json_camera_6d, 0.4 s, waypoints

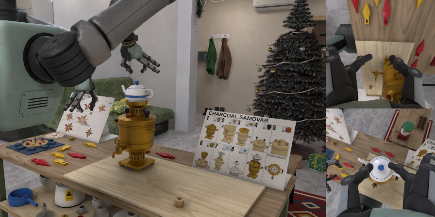R -121 -173 1271, 13 65 75, 99 -1 -16, 35, tips 0 -27 145, 23 98 133, 0 25 146, -23 102 129. L -369 -1 1355, -1 98 18, 60 -14 79, 40, tips 0 30 145, 23 -100 131, 0 -28 146, -23 -100 131. Base. Camera 536, 1 -98 -19
{"right": {"position": [-0.121, -0.173, 1.271], "rotation": [0.101, -0.764, 0.637, 0.987, -0.005, -0.163], "gripper": 0.035, "thumb": [0.000, -0.027, 0.145], "index": [0.023, 0.098, 0.133], "middle": [0.000, 0.025, 0.146], "ring": [-0.023, 0.102, 0.129]}, "left": {"position": [-0.369, -0.001, 1.355], "rotation": [-0.802, -0.114, 0.586, 0.597, -0.138, 0.790], "gripper": 0.040, "thumb": [0.000, 0.030, 0.145], "index": [0.023, -0.100, 0.131], "middle": [0.000, -0.028, 0.146], "ring": [-0.023, -0.100, 0.131]}, "base": [0.000, 0.000, 0.000]}

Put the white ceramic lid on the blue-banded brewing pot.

{"right": {"position": [-0.109, -0.166, 1.212], "rotation": [0.114, -0.765, 0.634, 0.987, 0.015, -0.160], "gripper": 0.035, "thumb": [0.000, -0.027, 0.145], "index": [0.023, 0.102, 0.129], "middle": [0.000, 0.026, 0.146], "ring": [-0.023, 0.102, 0.130]}, "left": {"position": [-0.370, -0.001, 1.355], "rotation": [-0.802, -0.114, 0.586, 0.597, -0.138, 0.790], "gripper": 0.039, "thumb": [0.000, 0.029, 0.145], "index": [0.023, -0.103, 0.129], "middle": [0.000, -0.027, 0.146], "ring": [-0.023, -0.103, 0.129]}, "base": [0.000, 0.000, 0.000]}
